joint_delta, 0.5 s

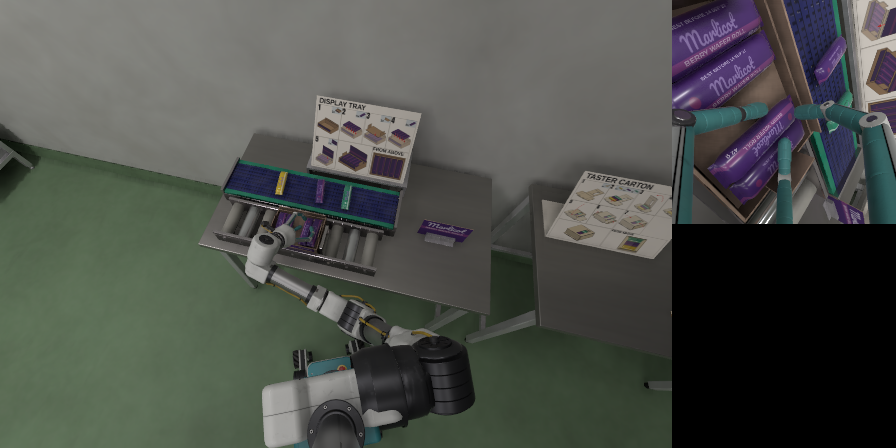R joints 25 -11 -52 77 -35 -99 124, 610 12 52, 58 -46 -67, 1 -82 57, 36, tips 0 -26 199, 17 9 198, -23 14 199. Torso joints 480. Base. Head -10 62. Camera 40 -13 1111, 46 -8 -88, -17 -99 0

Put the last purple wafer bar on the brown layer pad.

R517502522558516486459507t500499501i507504501m500500500 B500500500 E500500
